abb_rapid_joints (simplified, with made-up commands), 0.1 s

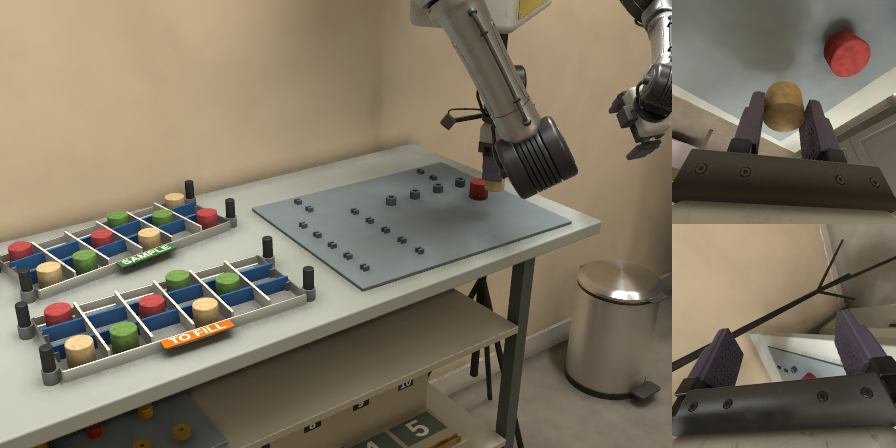R joints -62 34 -77 108 -75 -114 57, -250 -231 159, 37 -62 -69, -49 50 -71, 94. L joints -34 5 -72 117 -31 -99 64, -29 -63 95, 0 -1 -100, 1 -100 1, 37. Torso joints 560. Base. Camera -371 1382 644, 39 -82 -42, -90 -43 0
T_ROB_R: MoveAbsJ [-61.8,34.3,-77.0,108.0,-75.0,-114.5,57.0], v10, fine, tool0;
T_ROB_R: g_MoveTo 94.0;
T_ROB_L: MoveAbsJ [-33.6,4.9,-72.2,117.2,-30.7,-99.4,64.1], v10, fine, tool0;
T_ROB_L: g_MoveTo 37.2;
Set_torso [560.1];
Set_base [0.0,0.0,0.0];

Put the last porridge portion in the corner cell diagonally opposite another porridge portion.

T_ROB_R: MoveAbsJ [-61.6,34.2,-76.9,107.7,-74.9,-114.3,57.1], v20, fine, tool0;
T_ROB_L: MoveAbsJ [-33.4,9.0,-67.5,126.8,-28.0,-103.4,62.4], v400, fine, tool0;
T_ROB_L: g_MoveTo 33.3;
Set_torso [561.9];
Set_base [0.0,0.1,0.0];
